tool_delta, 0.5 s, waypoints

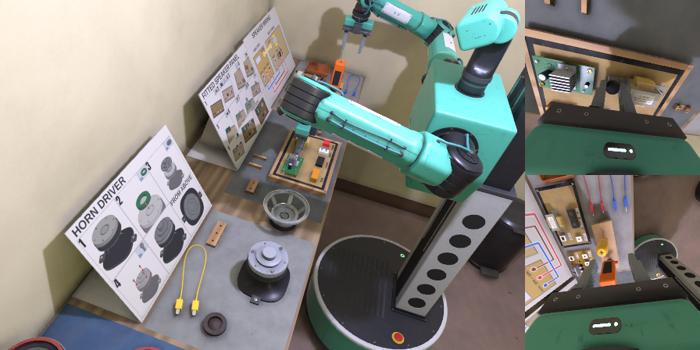R 452 693 1582, 0 100 -1, 96 -1 -28, 58. L 243 900 1157, -1 100 0, 29 0 96, 23. Base. Camera 950, 8 67 74, 99 -12 0

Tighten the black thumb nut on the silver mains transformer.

R500500500 L500501500500500629490
